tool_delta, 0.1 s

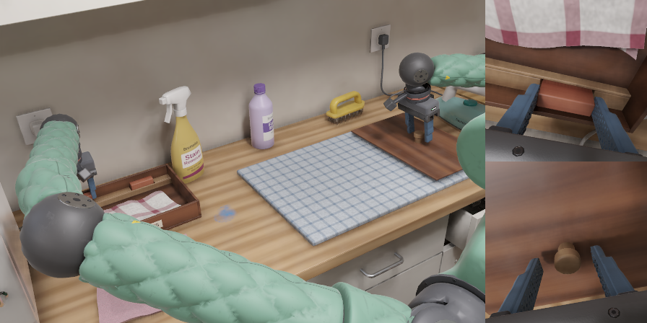R 466 665 1225, 19 98 10, -47 0 89, 58. L -476 673 1009, -8 99 15, -87 0 -49, 62. Base. Camera 723, -4 51 86, 100 7 0

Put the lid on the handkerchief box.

R500500512500500500500 L502500510500500500490 B500500500
